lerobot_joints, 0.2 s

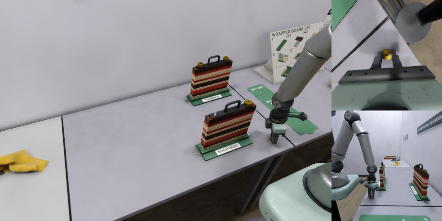R joints 0 26 -7 142 -19 17 -43, 329 -65 17, -9 -14 -99, -83 56 0, 27. Torso joints 508. Camera -69 631 777, 68 -28 -68, -39 -92 -1
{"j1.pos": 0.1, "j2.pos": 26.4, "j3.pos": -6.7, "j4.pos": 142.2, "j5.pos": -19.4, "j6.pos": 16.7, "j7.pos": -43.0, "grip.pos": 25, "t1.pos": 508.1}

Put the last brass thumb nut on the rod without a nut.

{"j1.pos": 0.3, "j2.pos": 25.6, "j3.pos": -6.4, "j4.pos": 142.4, "j5.pos": -19.3, "j6.pos": 17.3, "j7.pos": -43.2, "grip.pos": 0, "t1.pos": 508.2}
